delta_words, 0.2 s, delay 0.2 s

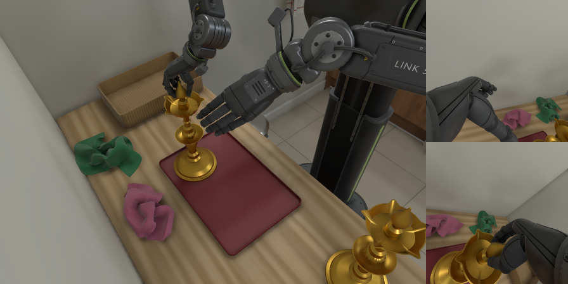R -130 534 655, 0 100 0, -97 0 22, 25, tips 9 20 104, 19 55 105, 4 59 106, -11 50 102, -23 53 92. L -11 377 425, -43 77 48, 75 0 66, 81, tips 13 10 103, 18 -89 104, 3 -90 105, -11 -90 102, -24 -88 86. Base. Camera 1696, -6 75 66, 100 8 0

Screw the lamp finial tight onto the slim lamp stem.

R away 1 ccw 3 close 12t500499500i500500500m500500500r500501500l500500500 L right 0 tipaway 0t500500500 B500500500
